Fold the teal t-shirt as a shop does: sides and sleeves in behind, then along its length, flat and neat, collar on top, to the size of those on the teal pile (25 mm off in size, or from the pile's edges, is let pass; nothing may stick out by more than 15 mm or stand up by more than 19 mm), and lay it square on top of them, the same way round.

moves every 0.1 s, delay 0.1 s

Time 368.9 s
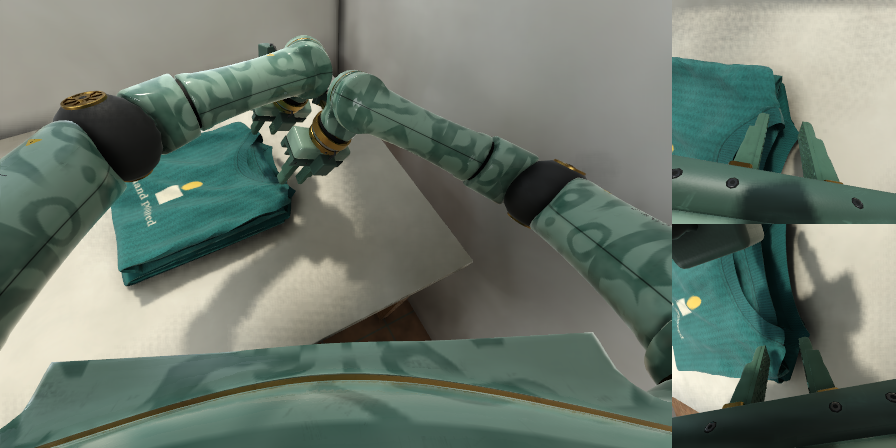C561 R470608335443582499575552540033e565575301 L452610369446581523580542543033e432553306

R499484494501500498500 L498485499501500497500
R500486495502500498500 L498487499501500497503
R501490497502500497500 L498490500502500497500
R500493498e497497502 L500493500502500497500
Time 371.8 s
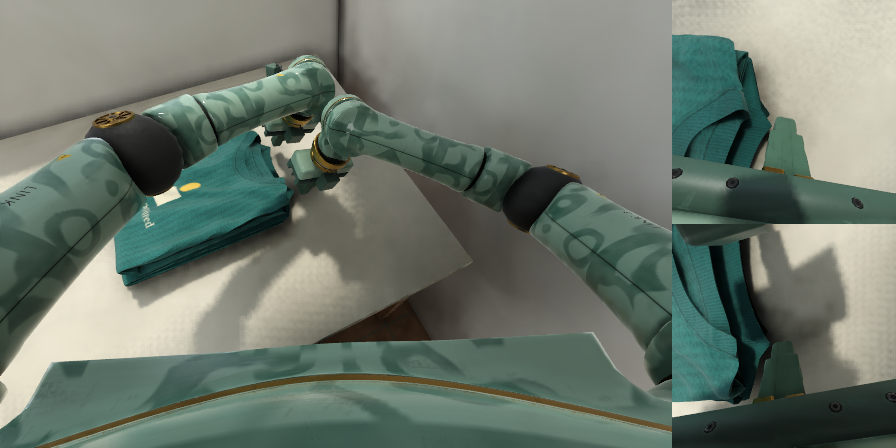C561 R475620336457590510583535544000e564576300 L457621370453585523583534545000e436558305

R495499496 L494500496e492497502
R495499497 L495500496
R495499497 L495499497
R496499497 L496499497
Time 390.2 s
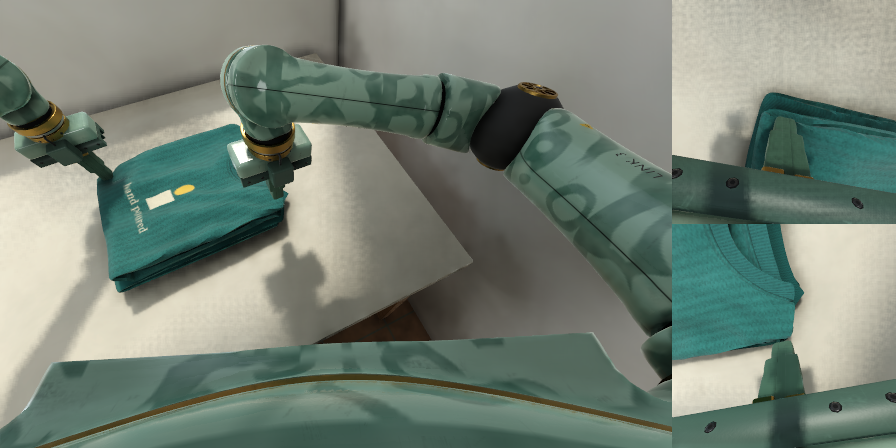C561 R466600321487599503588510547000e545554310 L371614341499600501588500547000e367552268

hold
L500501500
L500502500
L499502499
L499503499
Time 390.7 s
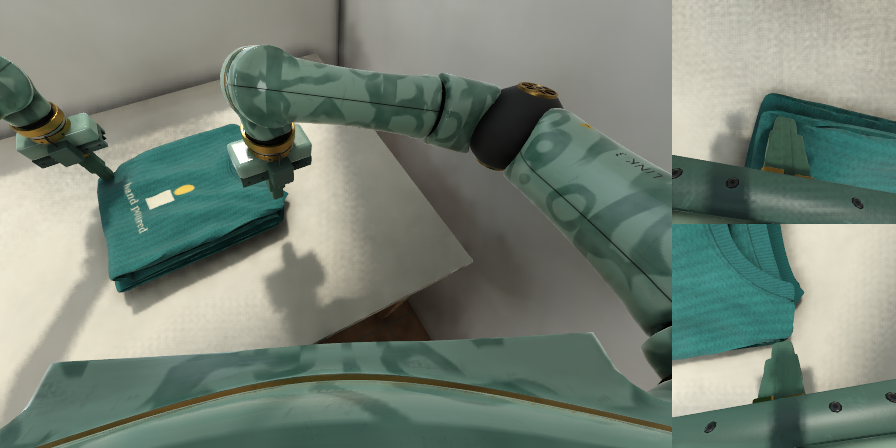C561 R466600321487599503588510547000e545554310 L371615341499600501588500547000e367552269

hold
hold
L500499500
L500496500
L500492499
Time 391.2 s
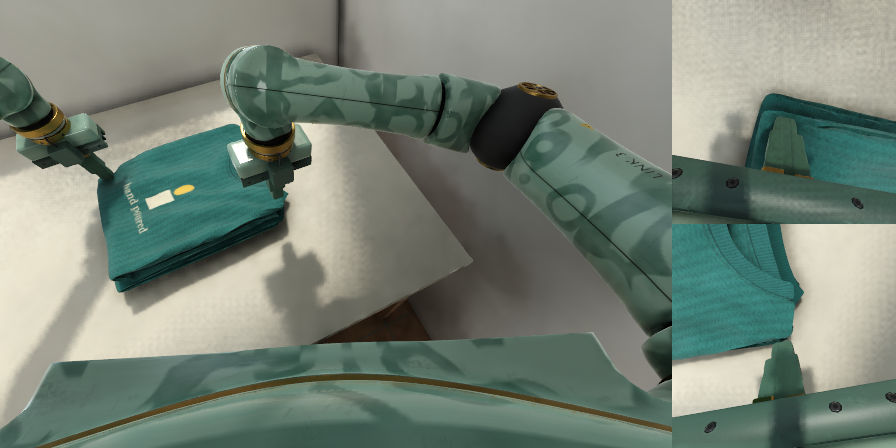C561 R466601321487599503588510547000e545554310 L371615341499600501588500547000e367552269

L500487499
L501485500
L501485500
L500484500
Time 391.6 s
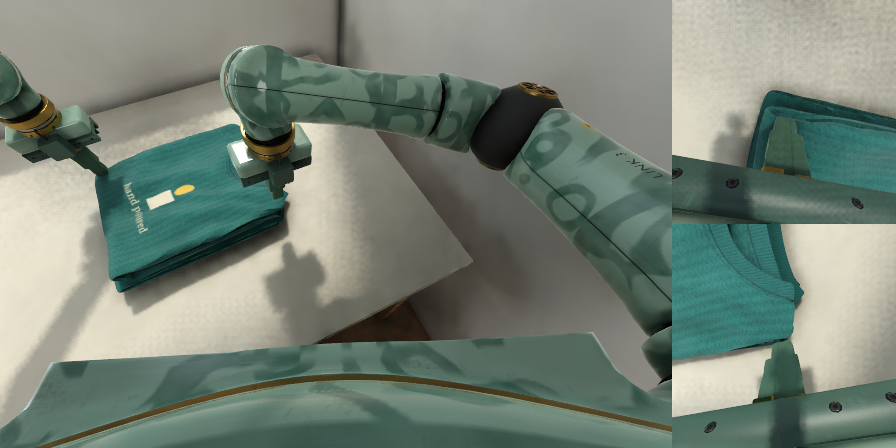C561 R467600321487599503588510547000e545554310 L371610341499600501588500547000e366551268

L501483500
L501483499
L501483499
L501486499
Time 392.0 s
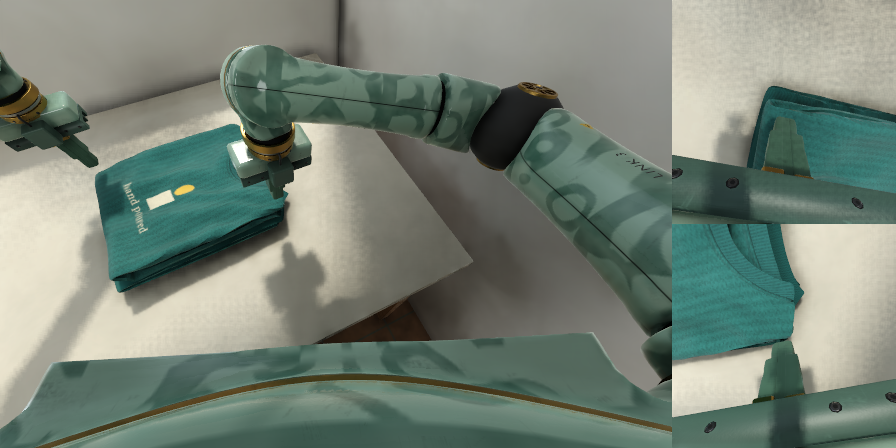C561 R467600320487599503588510547000e545554310 L372603341499600502588500547000e365548268

L500490499
L500495499
hold
hold
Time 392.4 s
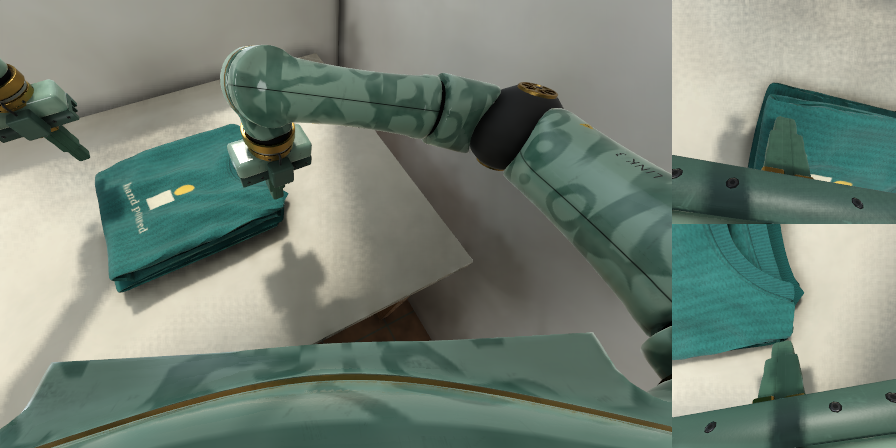C561 R466600320487599503588510547000e545554310 L372599341499600501588500547000e365546268

L503499498
L507500495
L511500492
L514501490
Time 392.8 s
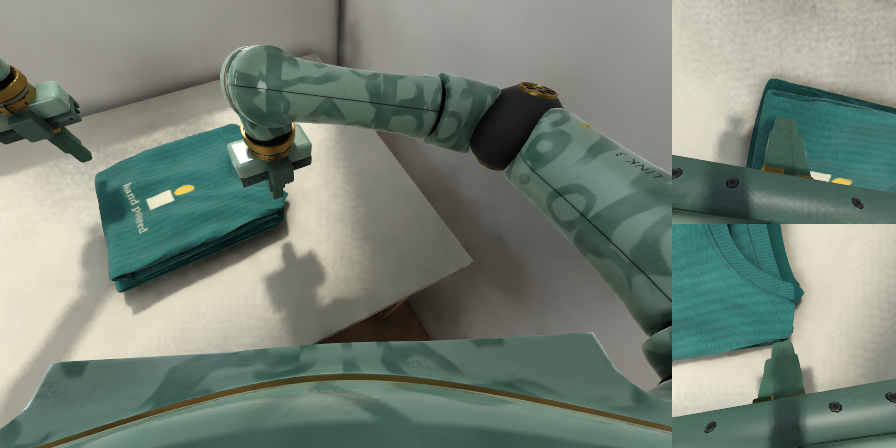C561 R466600320487599503588510547000e545554310 L374599339499600501588500547000e365546267

L516501488499500499500
L518501487
L518501488
L516501489
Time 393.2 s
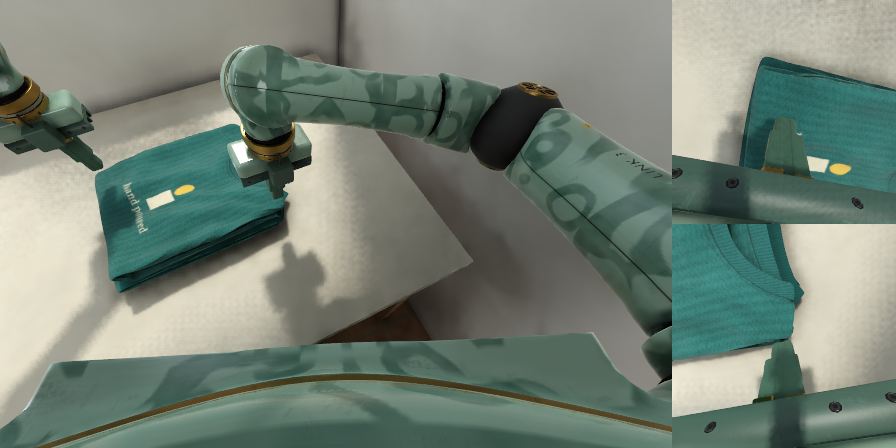C561 R467600320487599503588510547000e545554310 L381600334499600501588500547000e363546264

L511500492
L508500494499500499500
hold
hold
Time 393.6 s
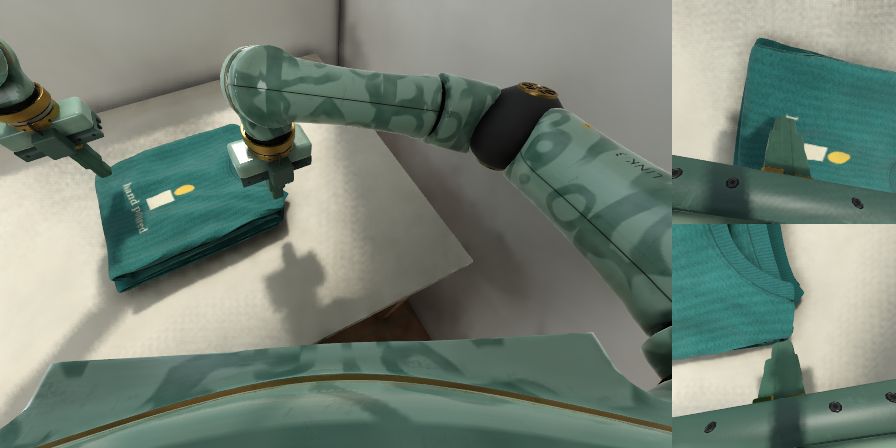C561 R467600320487599503588510547000e545554310 L385600331500600500588500547000e362546263

hold
L502501508
L504503517e508501516
L506506527
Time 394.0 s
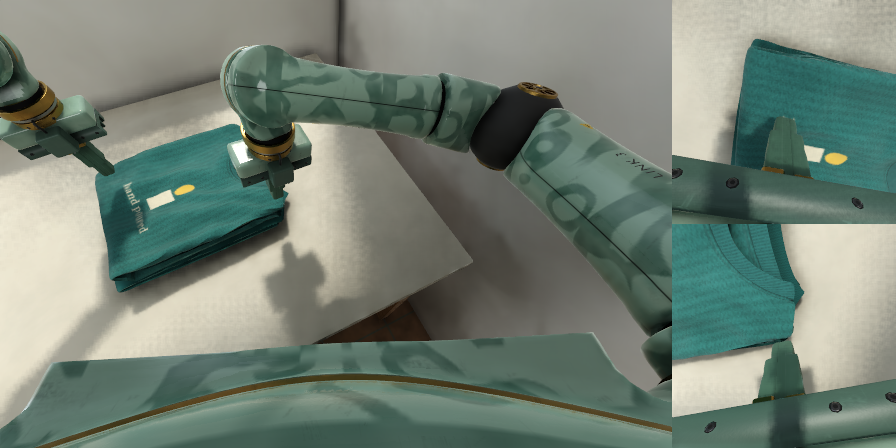C561 R467601321487599503588510547000e545554310 L386601335500600500588500547000e364546266

L507508533
L506510531
L504510526
L502511518
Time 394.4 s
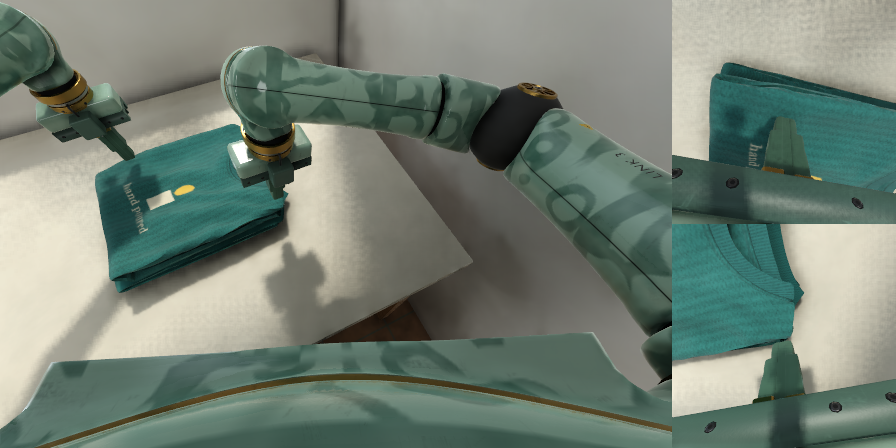C561 R466601320487599503588510547000e545554310 L389605346500600499588500547000e370549275

L500512510
L499512505
L500512503
L501512501
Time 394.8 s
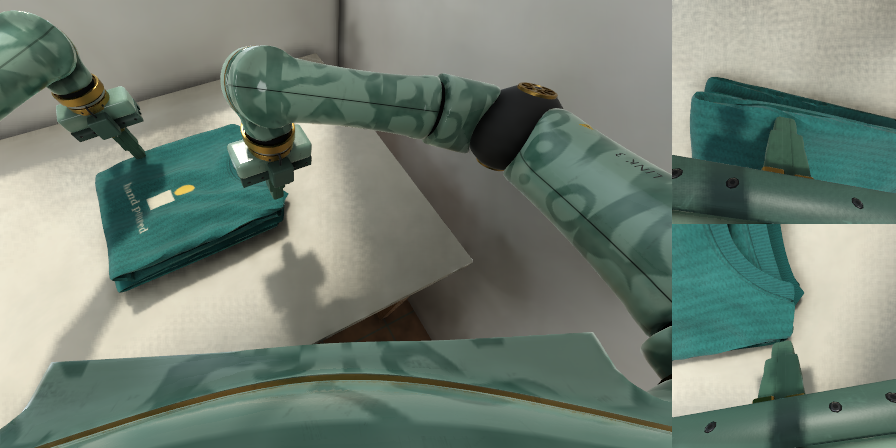C561 R466601321487599503588510547000e545554310 L389610351500600500588500547000e375552280

L501511500
L500508500
L500506500
L500504500
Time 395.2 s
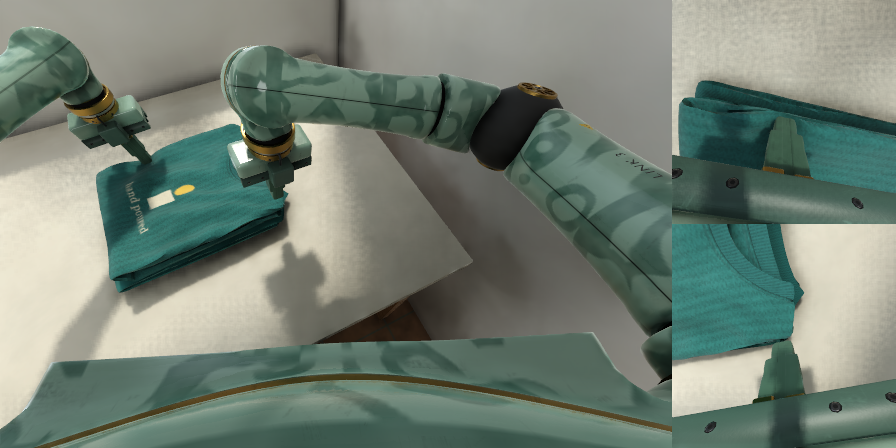C561 R466601321487599503588510547000e545554310 L389615351500600500588500547000e376554281

L500501500
L500493498
L500485496
L500481494
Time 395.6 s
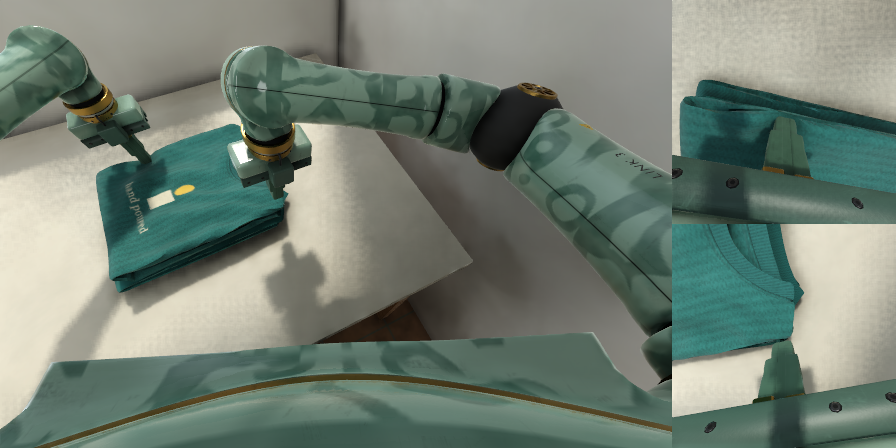C561 R467601321487599503588510547000e545555310 L389613351500600500588500547000e376554280

L500481492
L499487487
L498495480
L497499474
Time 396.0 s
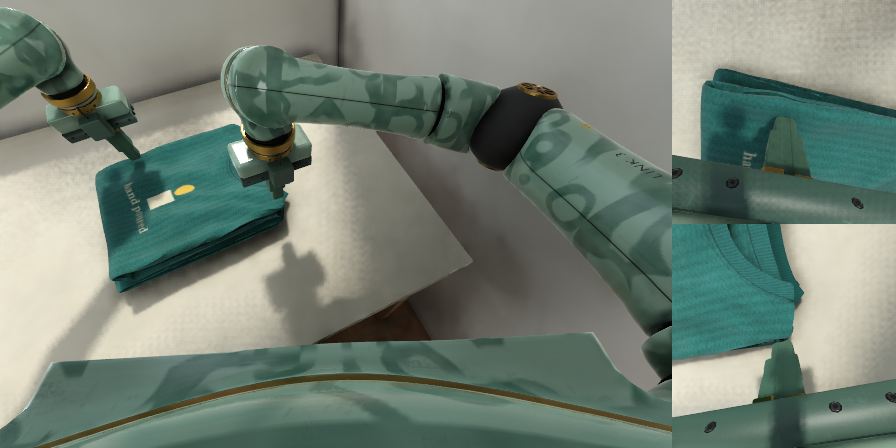C561 R466601321487599503588510547000e545554310 L389607346500600500588500547000e372551277

L498499471
L498499473
L498500479
L499504486
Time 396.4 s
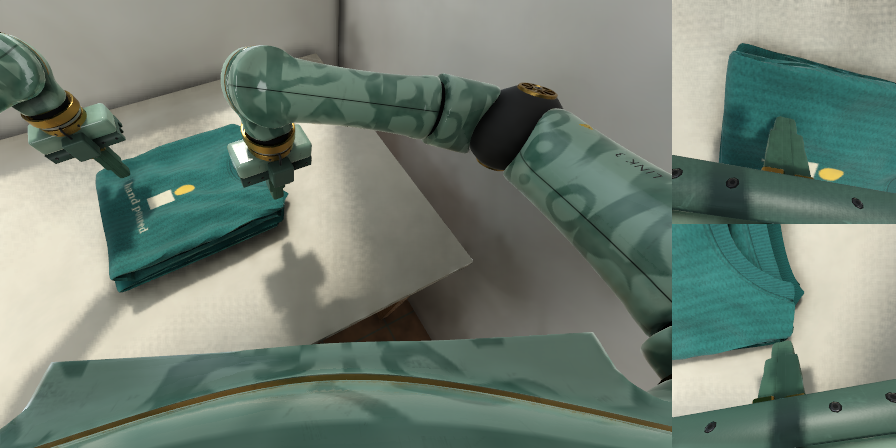C561 R466601321487599503588510547000e545555310 L387607335500600500588500547000e365549267

L500508491
L500511495
L500513497
L500513499
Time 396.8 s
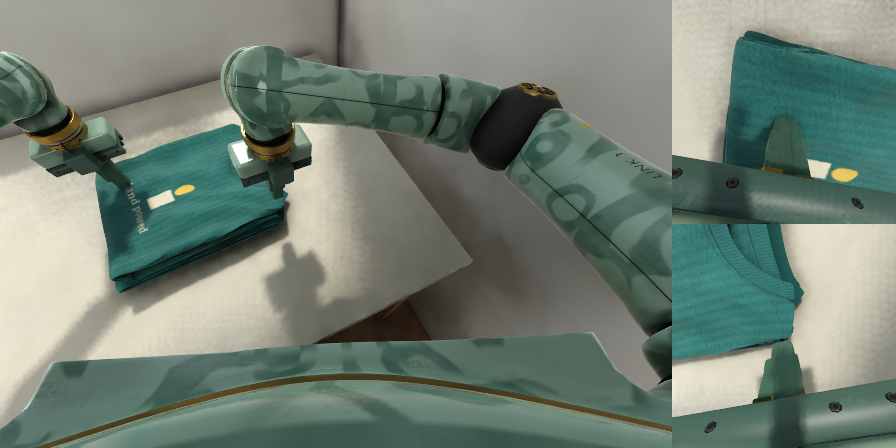C561 R467601321487599503588510547000e545555310 L387611331500600500588500547000e363550264

L500511500
L500508499
L500506499
hold
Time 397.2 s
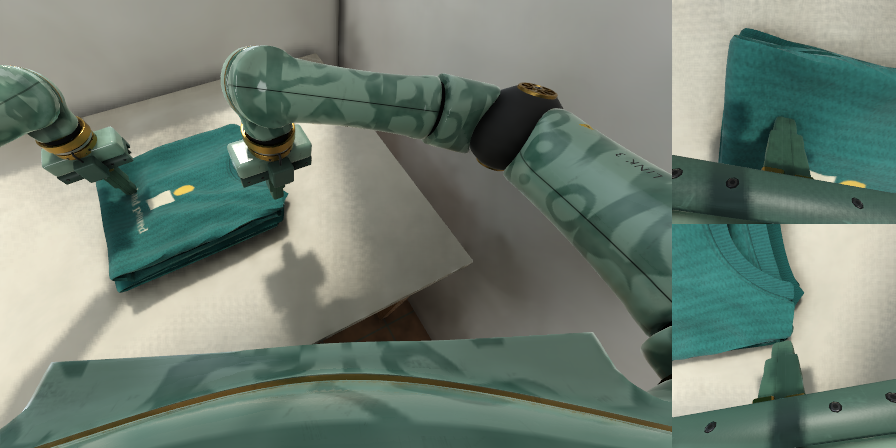C561 R466601321487599503588510547000e545554310 L387615331500600500588500547000e364552263

L500501500
L500495499
L500487498
L500481498
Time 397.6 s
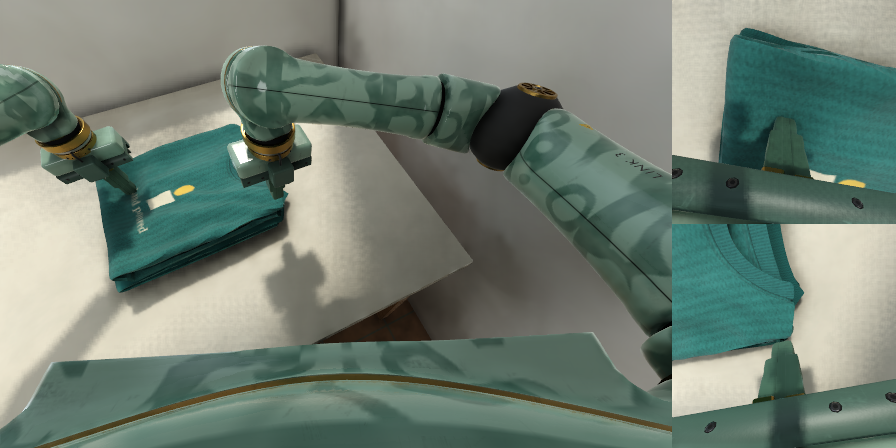C561 R467601321487599503588510547000e545554310 L387614331500600500588500547000e364551263

L500478498
L501480496
L501482495
L501485494
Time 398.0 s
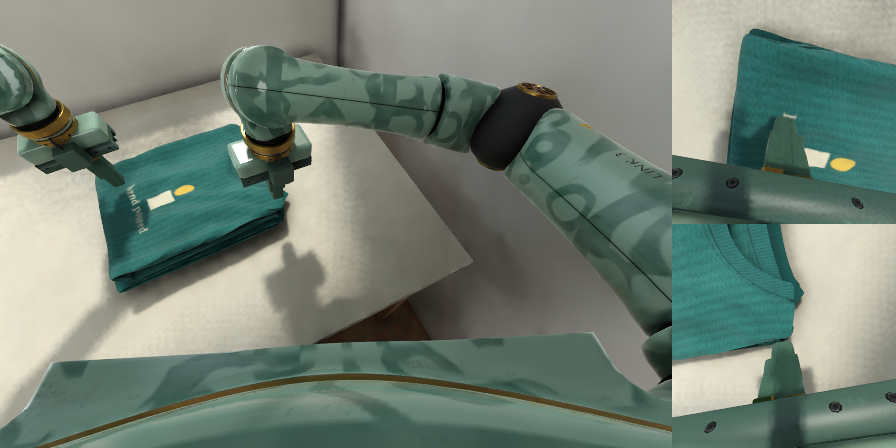C561 R466601321487599503588510547000e545554310 L387605330500600500588500547000e363548262

L501487493
L501490493
L501493495
L501496498
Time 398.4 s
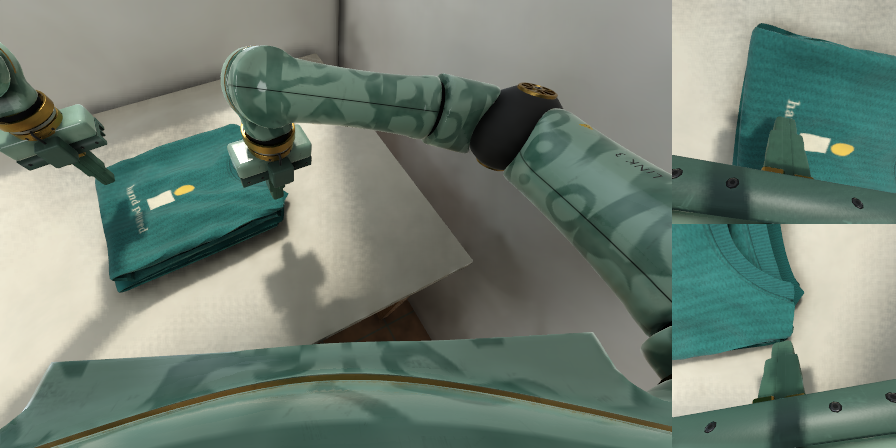C561 R466601321487599503588510547000e545554310 L388600327500600500588500547000e361546260

hold
hold
L500499499
L500499498
L502500494
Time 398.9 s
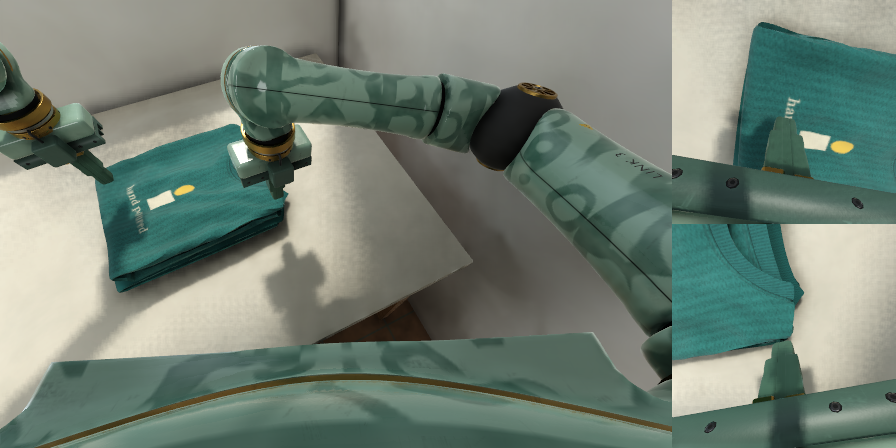C561 R466601321487599503588510547000e545554310 L388600327500600500588500547000e361545260

L505500487
L507499479
L509499473
L510500470
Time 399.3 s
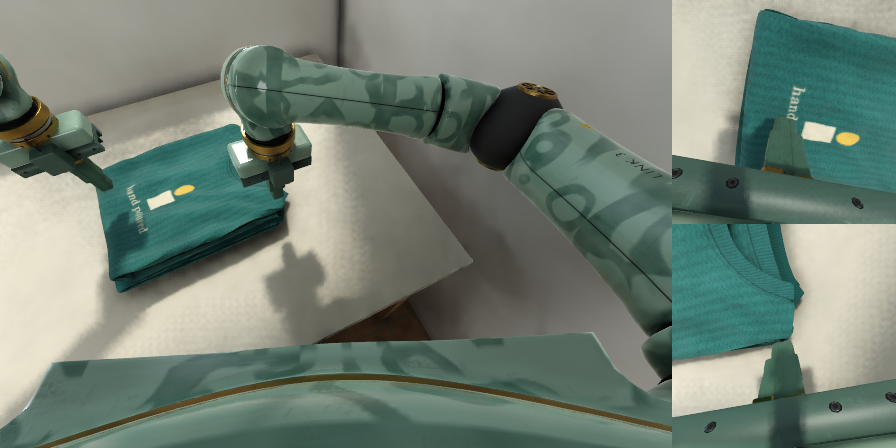C561 R467601321487599503588510547000e545554310 L389599322500600500588500547000e359544256

L510500471
L508500476
L506500483
L503500492
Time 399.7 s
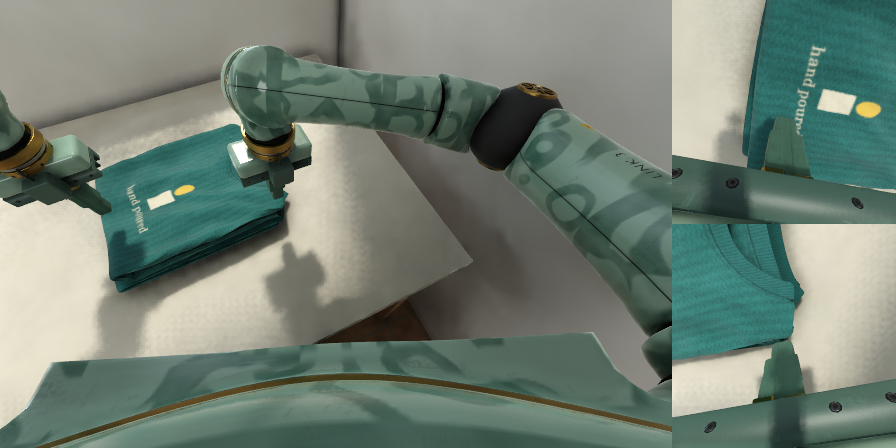C561 R466601321487599503588510547000e545555310 L393600310500600500588500547000e356541248

hold
hold
hold
L502499494
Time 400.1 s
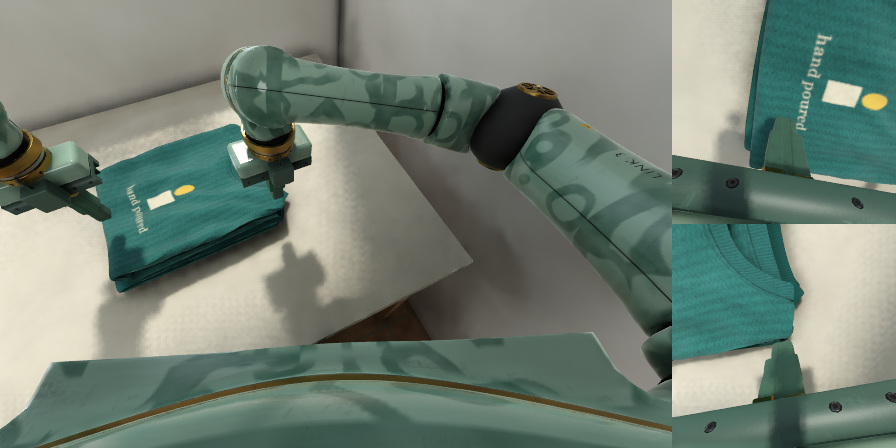C561 R467601321487599503588510547000e545555310 L394600308500600500588500547000e356540246

L504500487
L506501479
L508502473
L509502471
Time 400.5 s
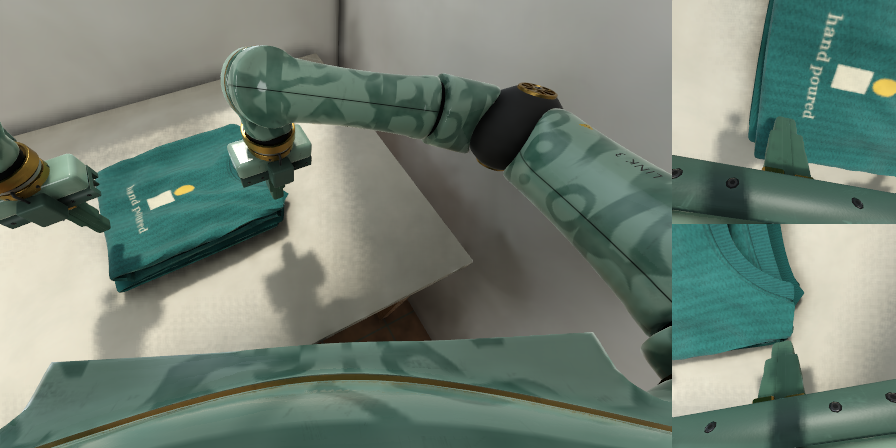C561 R466601321487599503588510547000e545554310 L396600301500600500588500547000e355539243

L509502472
L508502478
L505501485
L502500492
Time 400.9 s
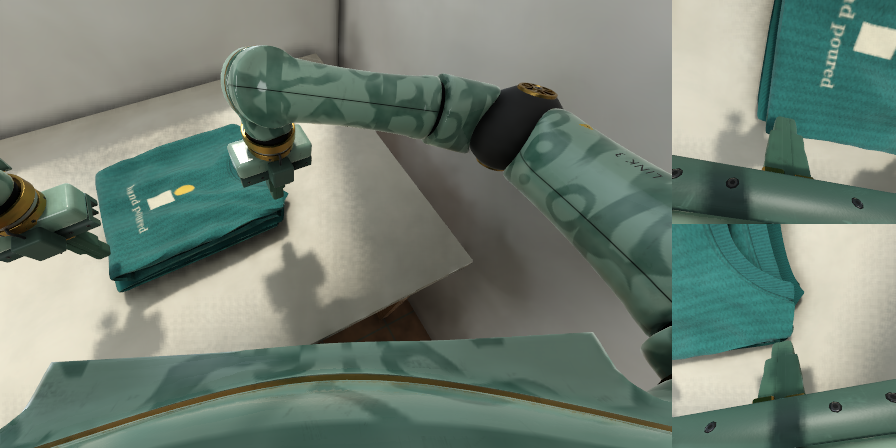C561 R466601321487599503588510547000e545555310 L399601290500600500588500547000e354535235

L501500497
hold
hold
L500502499
L501505498
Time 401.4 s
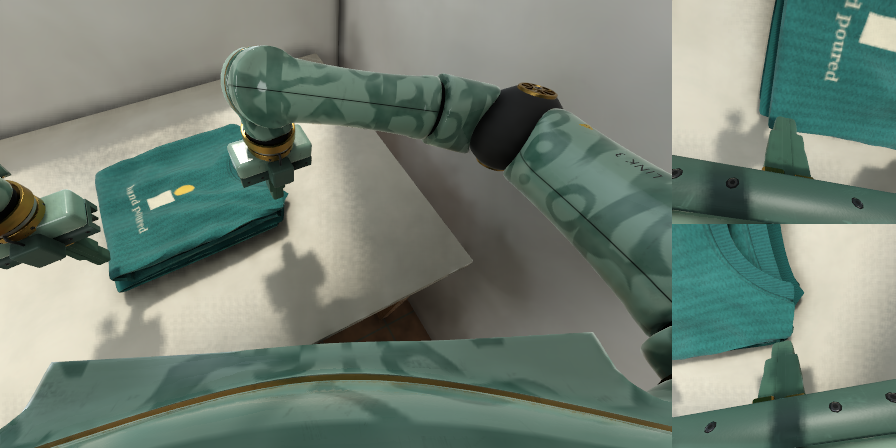C561 R466601321487599503588510547000e545555310 L399601289500600500588500547000e354534234

L501509496
L501512495
L501512495
L501511496
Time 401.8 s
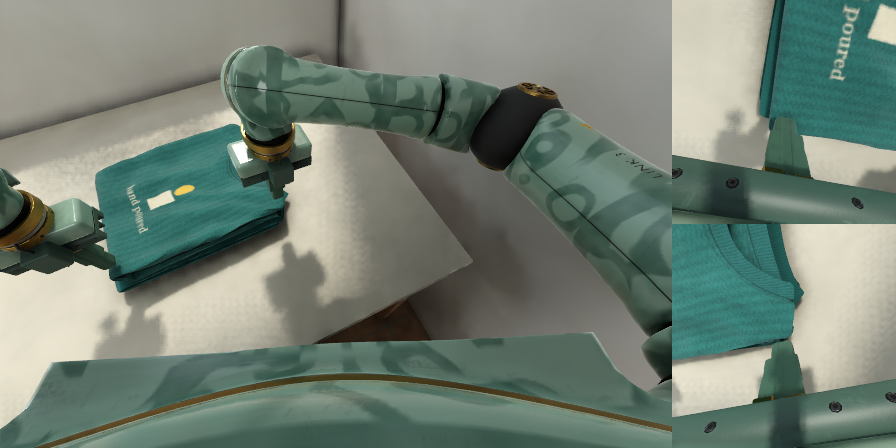C561 R466601321487599503588510547000e545554310 L400606287500600500588500547000e354535234

L500510497
L499509498
L498507499
L499507499
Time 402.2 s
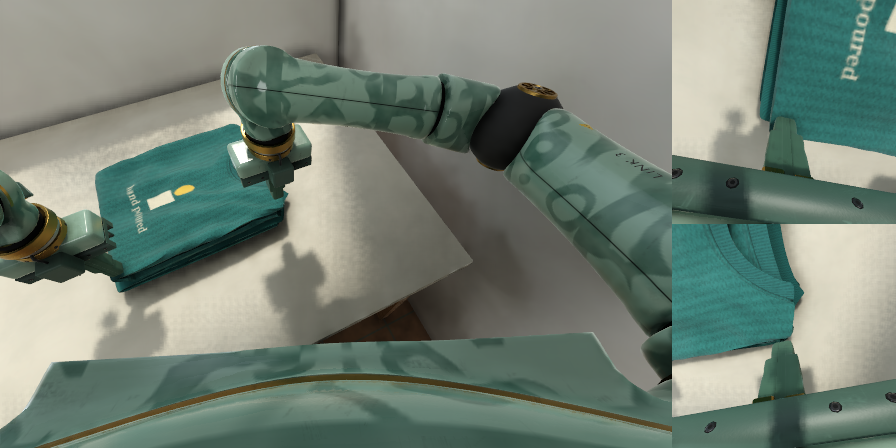C561 R466601321487599503588510547000e545554310 L400610286500600500588500547000e354535234

L499507498
L498506499
L498505499
L498505499
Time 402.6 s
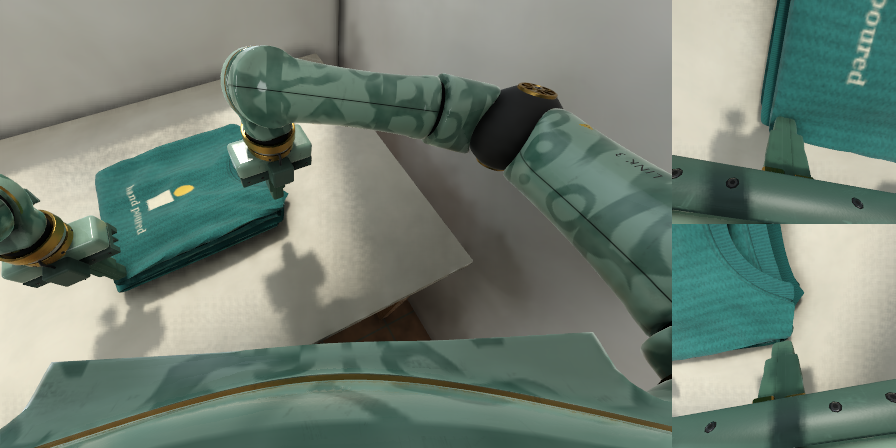C561 R466601321487599503588510547000e545554310 L399613286500600500588500547000e354536234

L498506498
L498505498
L499504499
L499504499
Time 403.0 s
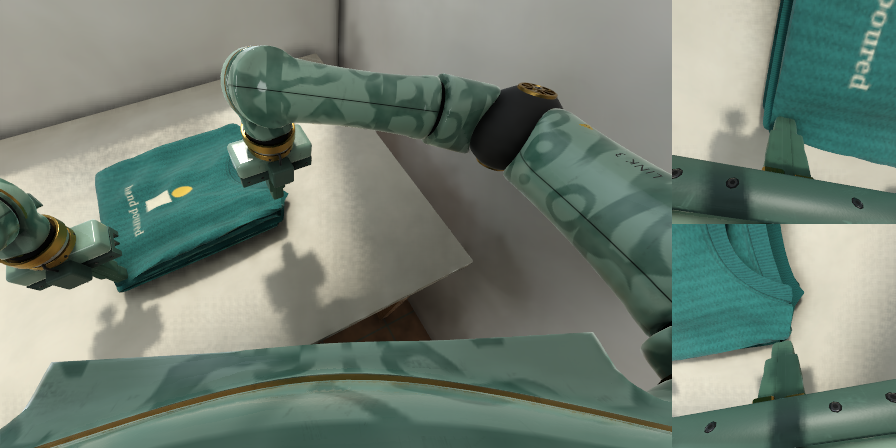C561 R466601321487599503588510547000e545554310 L398615286500600500588500547000e354535233

hold
hold
L500501499
L500498499
L499494499
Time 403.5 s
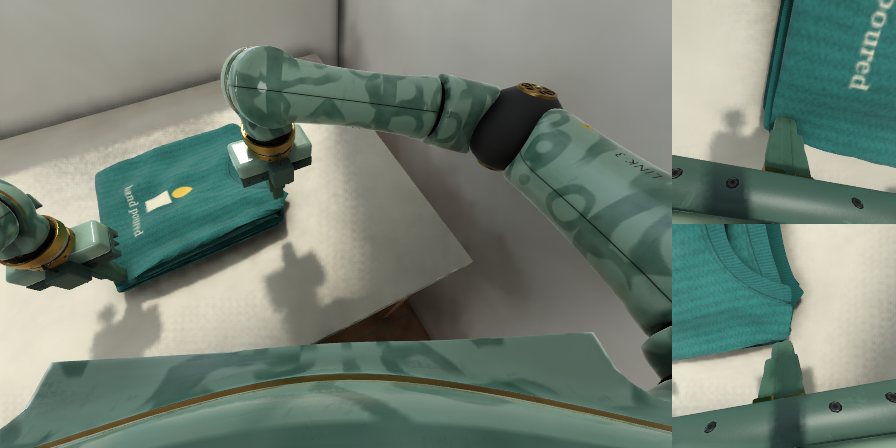C561 R466601321487599503588510547000e545555310 L398615286500600500588500547000e354535233

L499490499
L500487500
L500486501
L500486501
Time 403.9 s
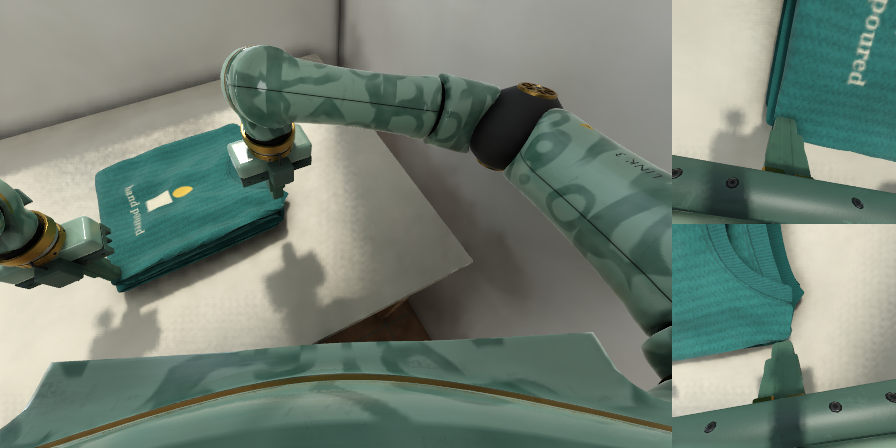C561 R466601321487599503588510547000e545554310 L398611285500600500588500547000e354534232

L501485502
L501485503
L501485504
L501488504
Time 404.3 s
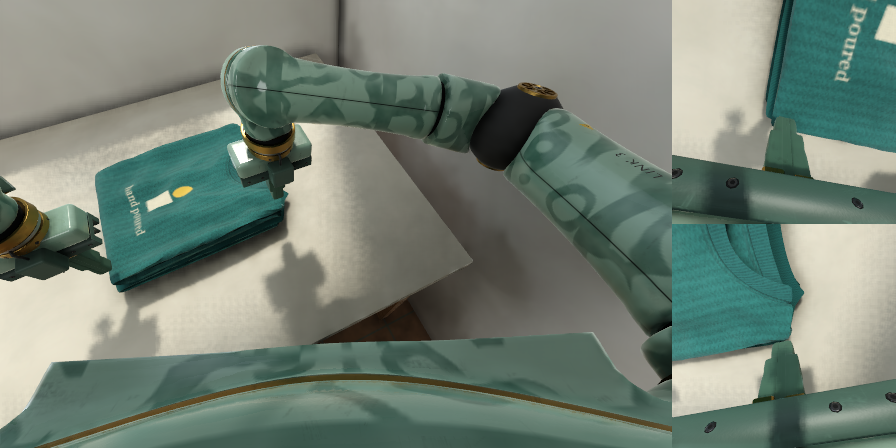C561 R466601321487599503588510547000e545554310 L398605287500600500588500547000e354533231

L501492502
L501496501
hold
hold
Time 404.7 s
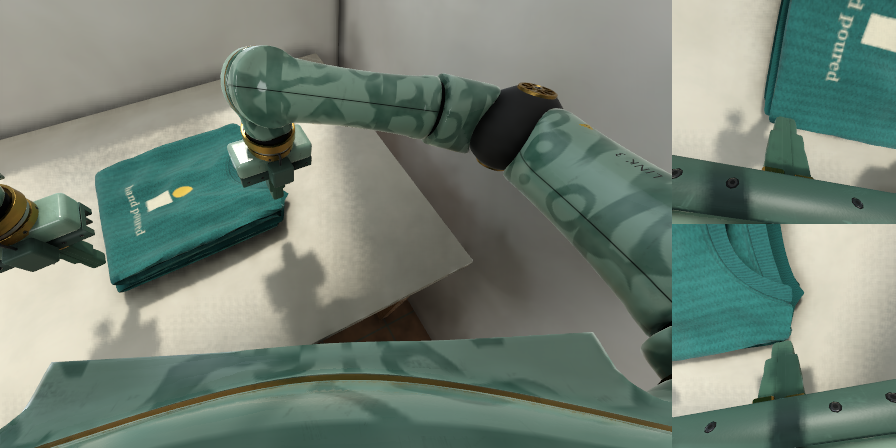C561 R466601321487599503588510547000e545554310 L398601288500600500588500547000e354533232

hold
R503495500500500502517 L496495499500500500517
R507490501500500504533 L492490499500500500533
R512485502500501504500 L487484498
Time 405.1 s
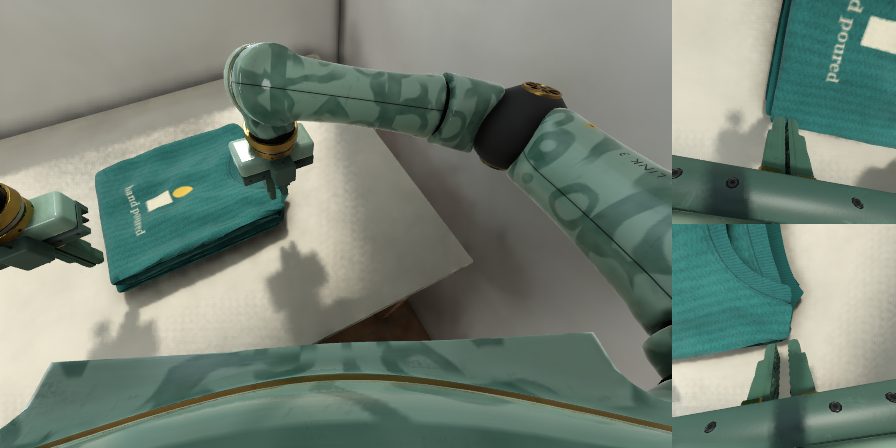C561 R467599321485599503587512547027e546554310 L397600288500600500588500547017e354532231

R516481503500501504517 L483480498500500500518e501491485
R518479503501500503500 L480479498e501494483
R519480502501500503512 L478481498500500500512e502493484
R521483501500500503500 L475483498e502492484
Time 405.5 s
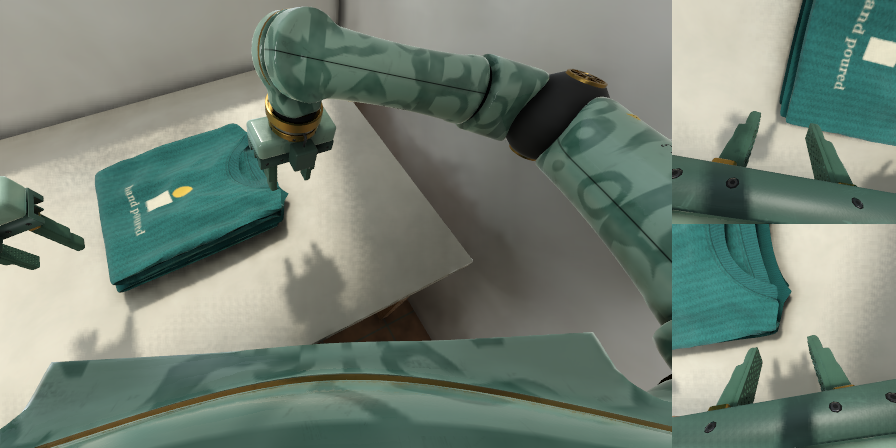C561 R474591322479598505587516547062e555552311 L389591287501600500588499547061e355529225

R523485501500500502513 L470484498500500501513
R525485501500500501500e524495499 L465485499
R526486500500501501512 L462486499500500500512
R525486500500501501500 L462486499
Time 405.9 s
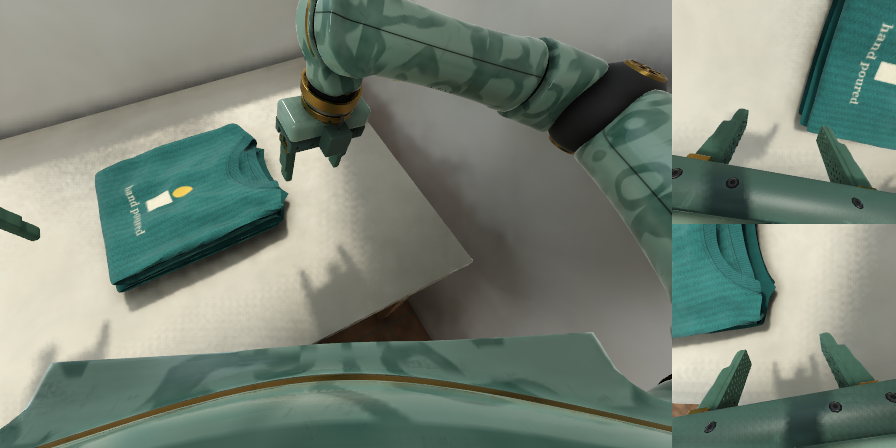C561 R485584322476597505586519547087e566549311 L375584287500600500588500547086e356525218

R501500500500500500513 L501499500500500500513
hold
hold
hold
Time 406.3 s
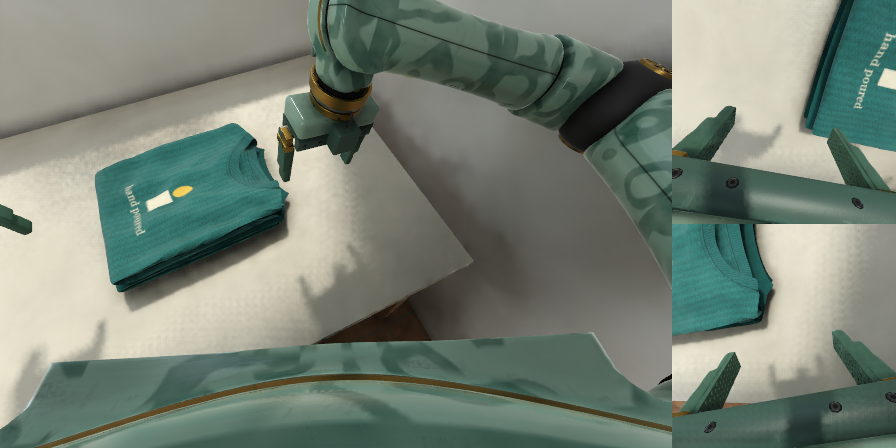C561 R486584322476597505586519547100e569548311 L373583287501600500588499547100e356524217

hold
R500499500500500500460
R498498499500500499460
R495497498501500497500
R489496496501500496500
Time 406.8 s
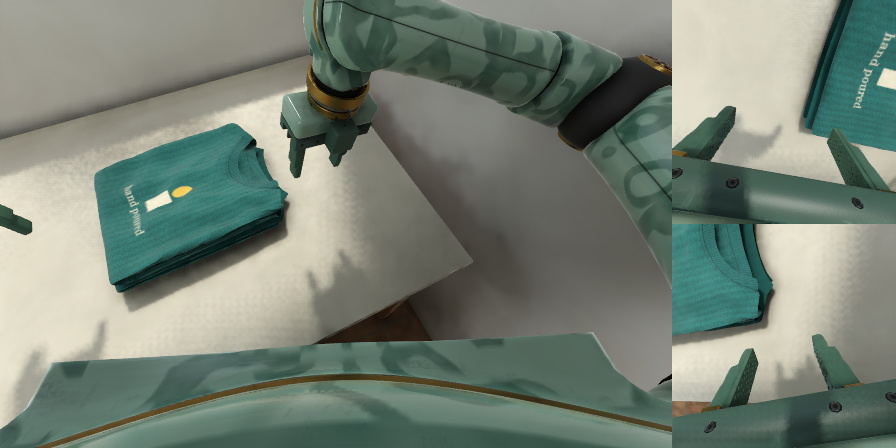C561 R485583321477597505587518547060e568548311 L373583287501600500588499547100e356524216

R485493494501500497515
R484493493501500497500
R485493494502500497525
R488494495502500497500
